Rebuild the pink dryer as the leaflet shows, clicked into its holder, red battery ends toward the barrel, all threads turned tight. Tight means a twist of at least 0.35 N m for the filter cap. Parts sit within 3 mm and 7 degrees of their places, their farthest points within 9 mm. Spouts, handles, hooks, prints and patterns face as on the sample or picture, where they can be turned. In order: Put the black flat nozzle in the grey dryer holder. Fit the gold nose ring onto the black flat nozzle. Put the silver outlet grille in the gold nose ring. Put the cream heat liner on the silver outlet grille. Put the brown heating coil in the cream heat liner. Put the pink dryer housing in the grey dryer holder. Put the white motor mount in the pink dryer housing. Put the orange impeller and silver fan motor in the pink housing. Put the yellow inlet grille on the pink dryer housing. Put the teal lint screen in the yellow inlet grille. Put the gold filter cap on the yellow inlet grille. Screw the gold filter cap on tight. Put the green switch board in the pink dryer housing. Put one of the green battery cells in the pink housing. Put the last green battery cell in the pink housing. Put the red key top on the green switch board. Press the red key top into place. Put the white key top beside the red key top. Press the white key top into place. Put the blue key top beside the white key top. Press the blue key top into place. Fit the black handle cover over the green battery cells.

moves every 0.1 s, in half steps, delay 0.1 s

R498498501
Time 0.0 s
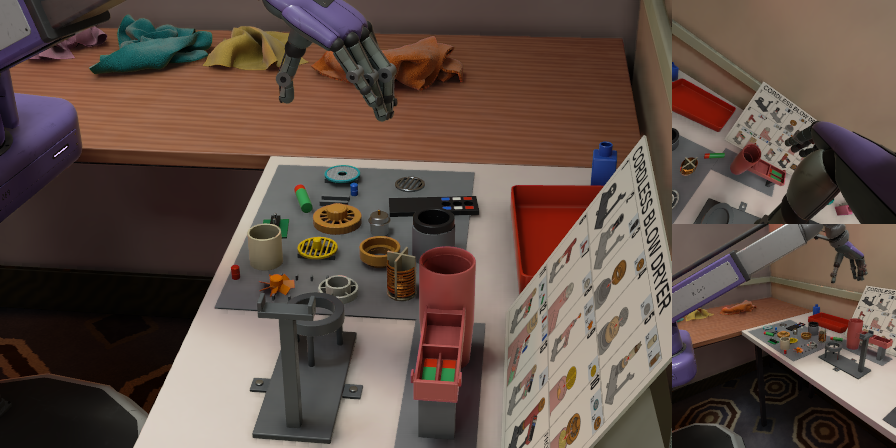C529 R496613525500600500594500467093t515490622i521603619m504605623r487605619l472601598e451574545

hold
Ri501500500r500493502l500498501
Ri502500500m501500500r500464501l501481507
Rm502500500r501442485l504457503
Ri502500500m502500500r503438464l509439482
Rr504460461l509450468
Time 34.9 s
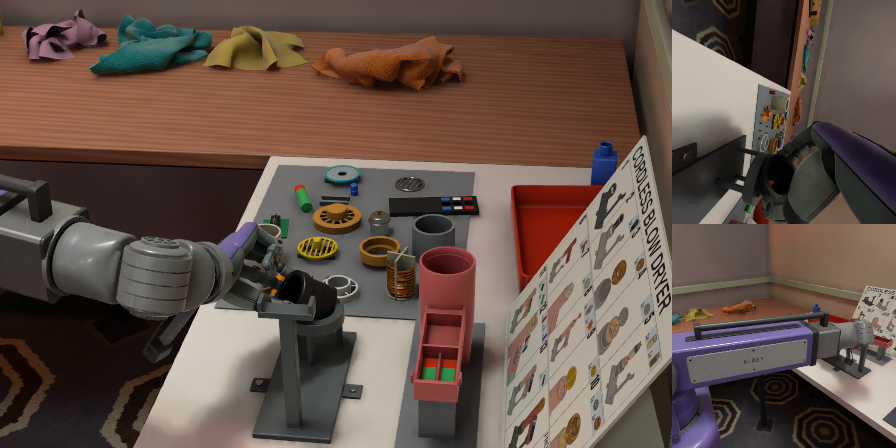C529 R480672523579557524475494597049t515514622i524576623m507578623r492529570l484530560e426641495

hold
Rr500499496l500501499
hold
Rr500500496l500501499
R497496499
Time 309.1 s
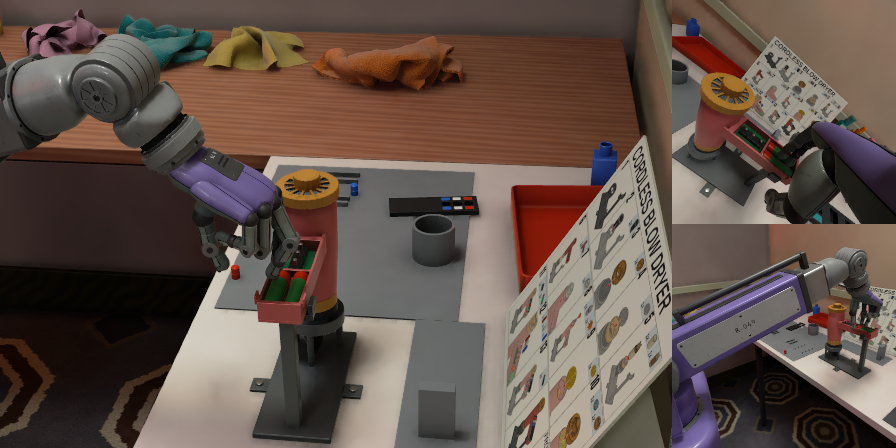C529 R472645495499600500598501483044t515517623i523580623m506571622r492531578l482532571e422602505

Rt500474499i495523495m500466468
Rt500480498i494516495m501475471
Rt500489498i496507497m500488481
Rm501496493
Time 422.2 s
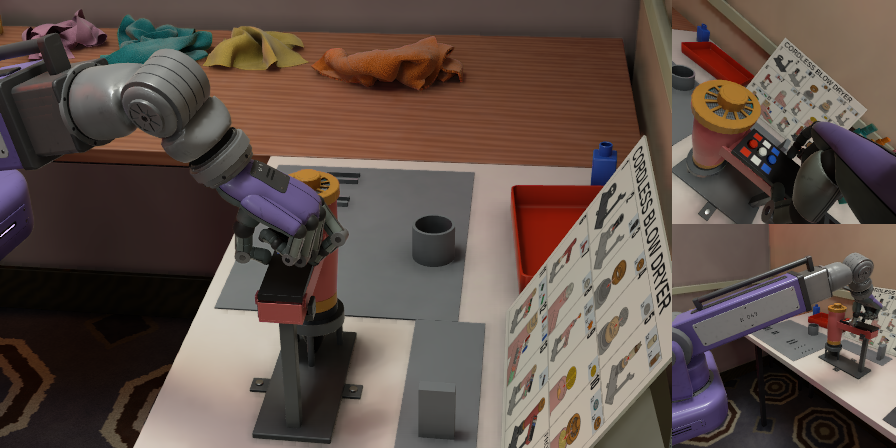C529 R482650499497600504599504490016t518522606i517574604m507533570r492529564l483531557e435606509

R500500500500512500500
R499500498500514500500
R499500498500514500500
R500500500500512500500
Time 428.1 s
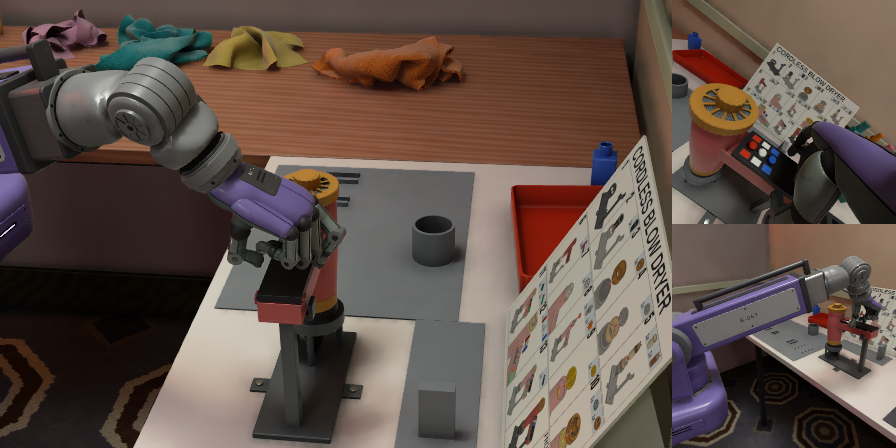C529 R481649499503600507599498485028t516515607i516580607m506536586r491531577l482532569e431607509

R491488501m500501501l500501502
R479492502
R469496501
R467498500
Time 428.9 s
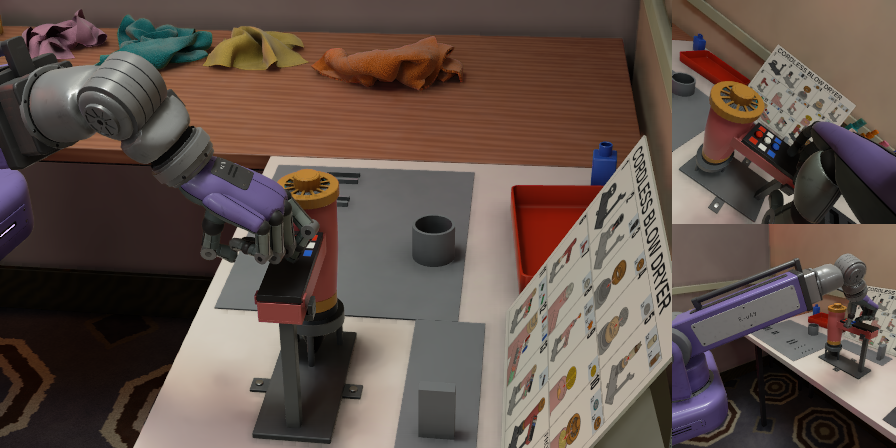C529 R474648500503600507599498485028t516515607i516580607m506537587r491531578l482532570e425607510

R496516501
R496518501
R496522501
R496526501
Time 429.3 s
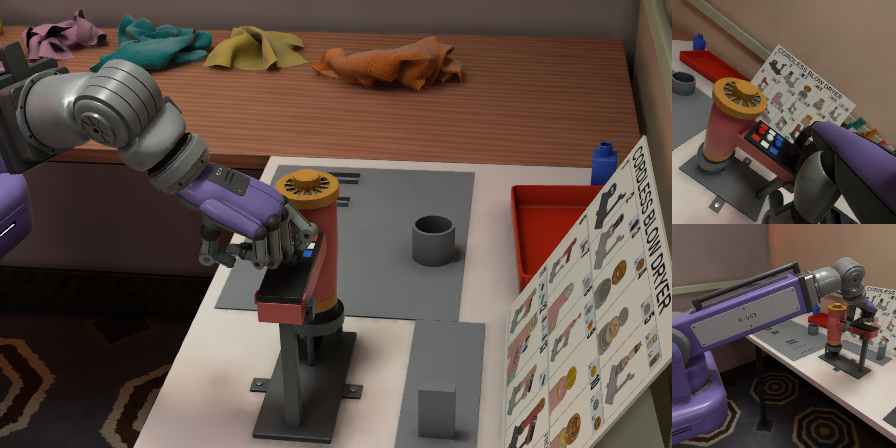C529 R474650500505600507599496485029t516515607i516582605m506537587r491531578l482532570e424609511

R497528499i500499503
R497528499500498507500i500498504
Ri500497505
Ri500497506
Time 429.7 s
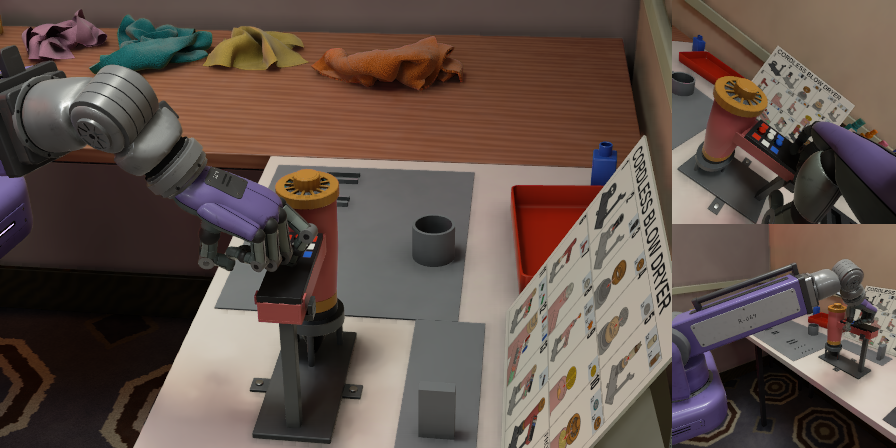C529 R474650500507600507599494485029t516515607i516582604m506537587r491531578l482532570e423610511

R497526499
Ri500496507
R500518500
R503506501
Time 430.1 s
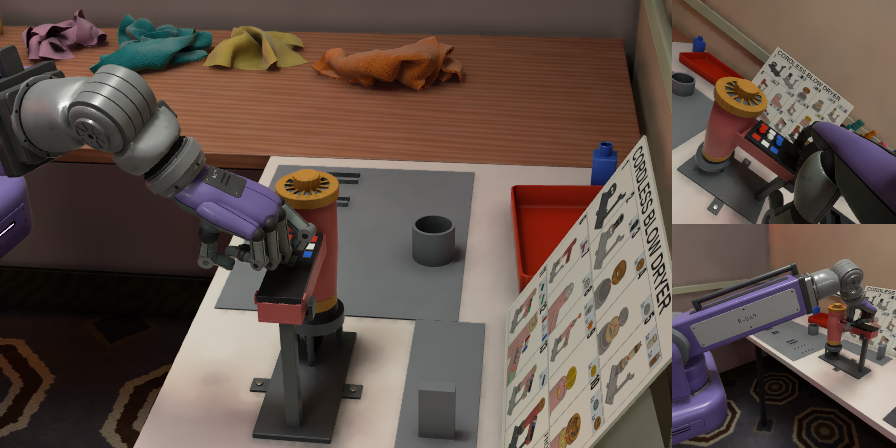C529 R474650500507599507599494485029t516515607i516582606m506537587r491531578l482532570e423610511

R504498499501500509500i500495505
R504490499
R503490501
Ri500499500
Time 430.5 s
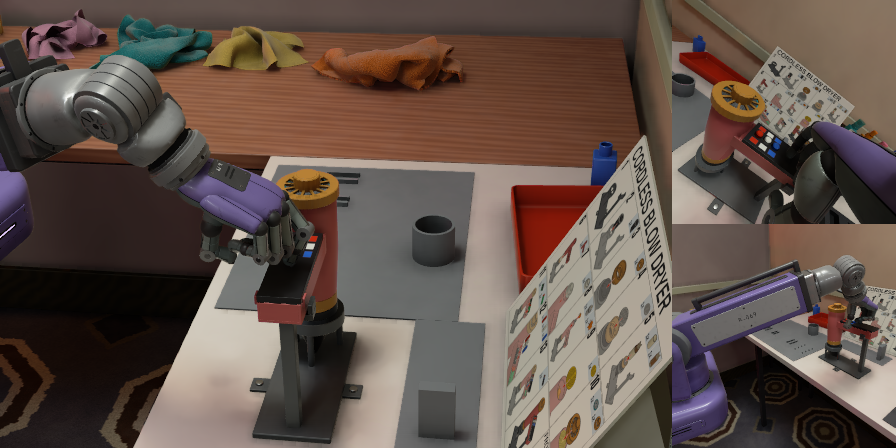C529 R475648500504600507599497485027t516515607i515577612m506537587r491531578l482532570e425607510

R500496500i500502497
Ri500503496
hold
R499494498t499496504i499505503
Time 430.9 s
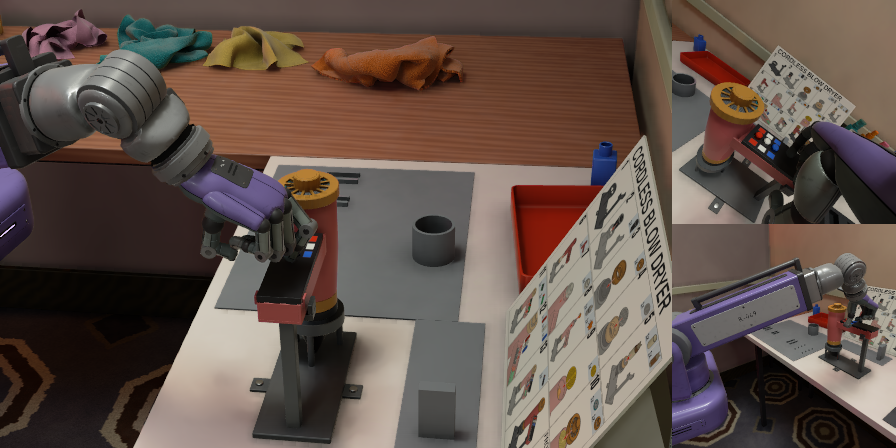C529 R475648500503600507599498485028t516515607i516579608m506537587r491531578l482532570e425606510

R499480498t499493509i499507509
R496464501t500491512i500509513
R487450502t499490511i501507510
R476444504t500492506i501505504
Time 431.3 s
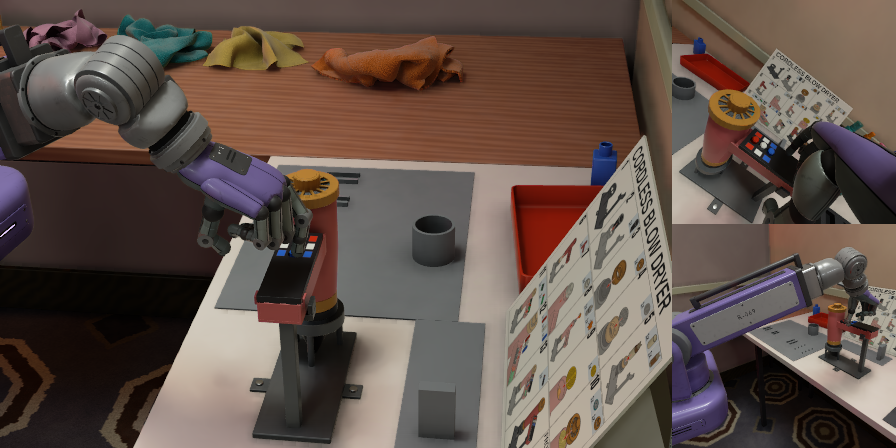C529 R474643500503600507599498485041t515507618i515589619m506537587r491531578l482532570e425603510

R464438504i500505500
R458440506
R457446504
R463456505t500499500
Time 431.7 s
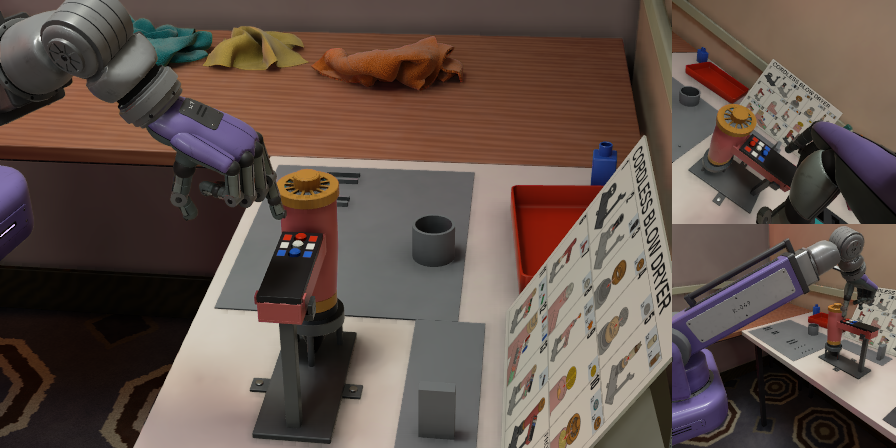C529 R467631501504600507599497485050t515501622i515594621m506537587r491531578l482532570e420594511

R472468504
R481480503
R490490499
hold
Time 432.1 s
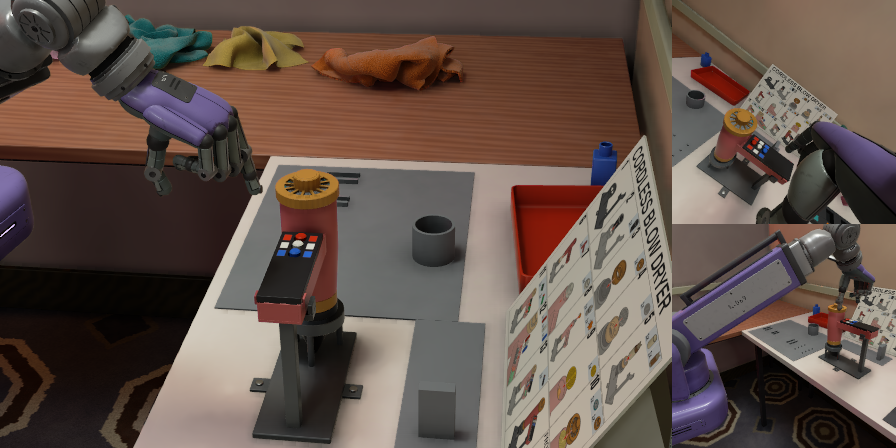C529 R462625502504600507599498485050t515500622i515595621m506537587r491531578l482532570e415589512

hold
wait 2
R500500500500502500500
hold
hold
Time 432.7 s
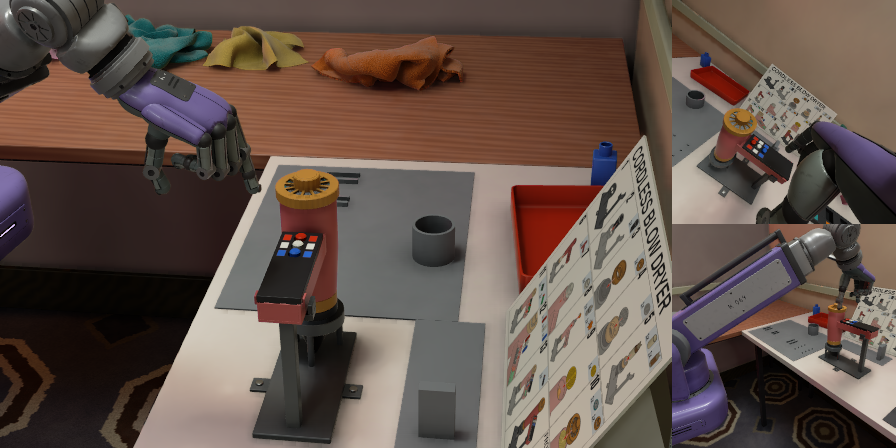C529 R462625502503600507599498485050t515500622i515595621m506537587r491531578l482532570e415589512

hold
hold
hold
hold
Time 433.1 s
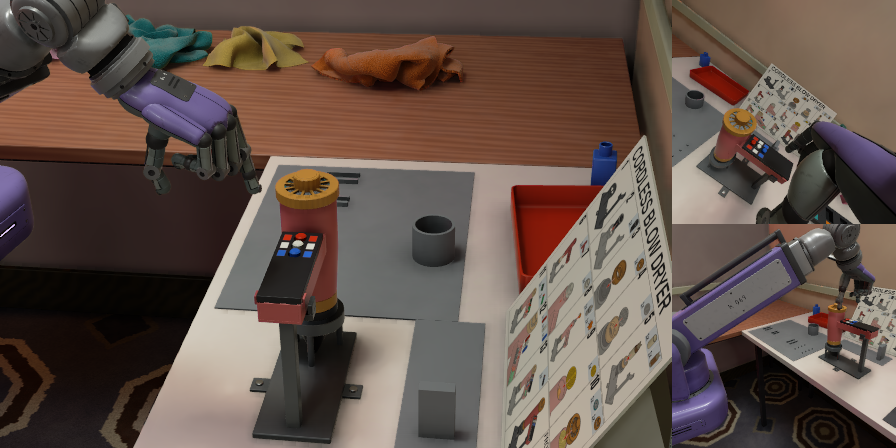C529 R462625502503600507599498484050t515500622i515595621m506537587r491531578l482532570e415589512

hold
hold
hold
hold
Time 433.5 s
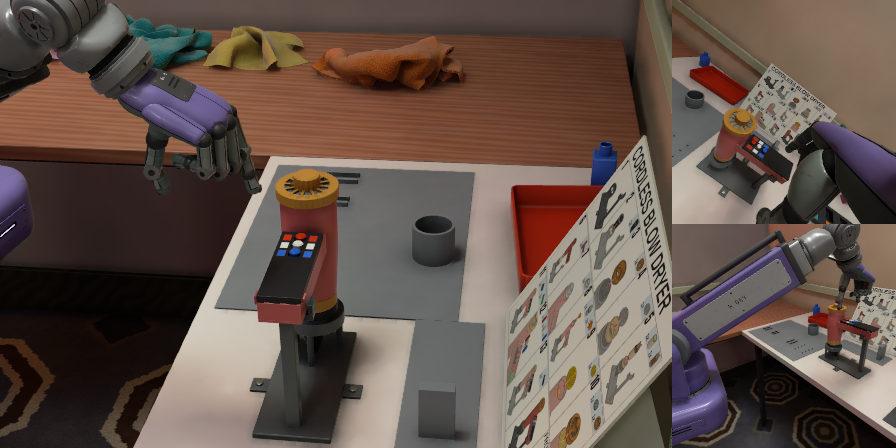C529 R462625502503600507599498484050t515500622i515595621m506537587r491531578l482532570e415589512

done
